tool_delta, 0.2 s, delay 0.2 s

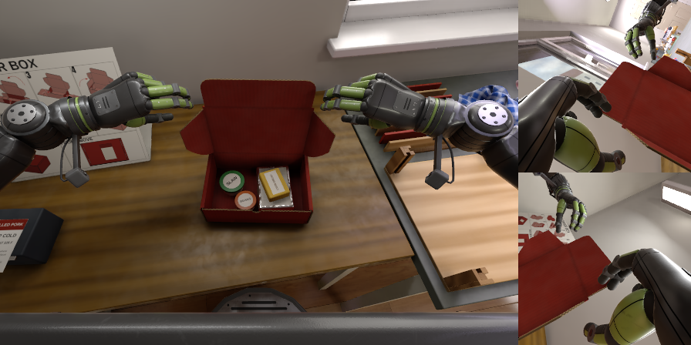R 157 352 371, -57 59 57, -74 -67 -6, 52, tips 15 13 125, 24 80 125, 6 81 125, -10 40 66, -21 39 60. L -165 351 375, 59 58 57, -73 68 7, 52, tips 15 -13 124, 24 -80 125, 7 -80 125, -10 -40 66, -22 -39 60. Base. Head 0 57. Camera 1408, 0 84 54, 100 0 0

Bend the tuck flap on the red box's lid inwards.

R497486495502501517523t500488500i500511500m500511500r500500500l500500500 L477460489509495488516t500508500i500492500m500492500r500500500l500500500 B500500500
